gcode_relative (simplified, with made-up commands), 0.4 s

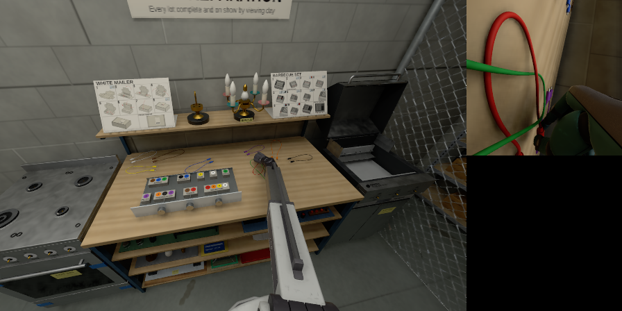R 943 -283 25, 62 -56 -56, 69 72 4, 0, tips 14 40 122, 16 63 122, 7 35 80, -8 29 70, -17 31 61. Base. Camera 39 150 825, 77 -18 -61, -23 -97 0

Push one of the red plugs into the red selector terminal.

G91 G1 X0.5 Y0.0 Z13.7 A0.5 B-0.7 C-0.3 S0.2
M100 (thumb) -0.8 -1.4 0.2
